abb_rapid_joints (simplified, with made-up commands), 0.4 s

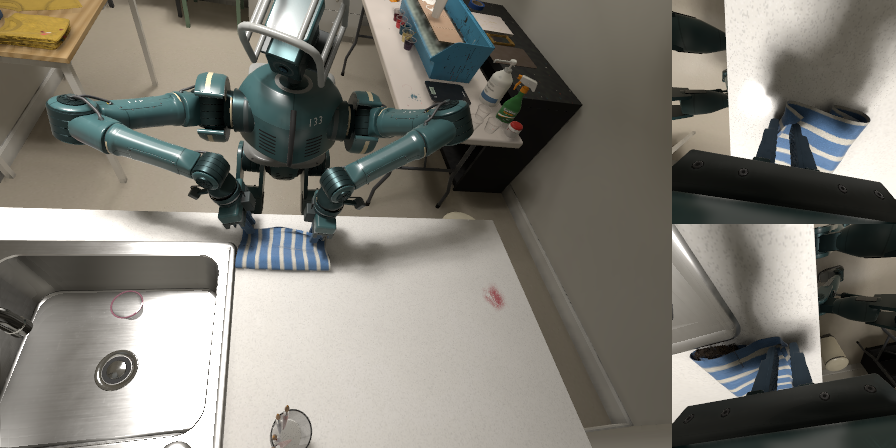R joints 116 50 -102 123 -66 68 -19, 361 -100 20, 1 35 -94, -100 2 0, 17. L joints 134 25 -123 112 -52 63 -24, 384 66 20, -1 -11 -99, 100 -2 0, 17. Torso joints 266. Base. Camera 849 -53 757, -55 20 -81, 8 98 19
T_ROB_R: MoveAbsJ [115.7,49.5,-101.8,123.4,-65.7,68.1,-18.6], v10, fine, tool0;
T_ROB_R: g_MoveTo 16.8;
T_ROB_L: MoveAbsJ [134.4,25.3,-122.6,111.7,-51.9,63.3,-24.0], v10, fine, tool0;
T_ROB_L: g_MoveTo 16.8;
Set_torso [265.5];
Set_base [0.0,0.0,0.0];

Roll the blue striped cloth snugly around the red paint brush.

T_ROB_R: MoveAbsJ [118.6,48.1,-97.6,121.3,-60.8,72.3,-17.5], v150, fine, tool0;
T_ROB_R: g_MoveTo 61.8;
T_ROB_L: MoveAbsJ [137.6,27.6,-119.5,111.3,-48.7,68.8,-24.7], v100, fine, tool0;
T_ROB_L: g_MoveTo 62.8;
Set_base [-0.1,0.0,0.0];
